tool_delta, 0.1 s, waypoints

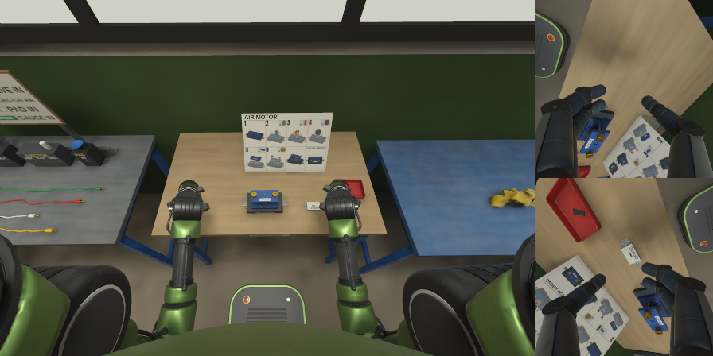R 238 745 371, 1 95 31, -42 28 -86, 50, tips 0 -34 145, 12 33 147, -12 33 147. L -261 745 368, -3 95 30, -42 -29 86, 49, tips 0 34 146, 12 -33 146, -12 -33 147. Base. Head 0 58. Camera 928, 0 85 53, 100 0 0

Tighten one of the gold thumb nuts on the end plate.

done
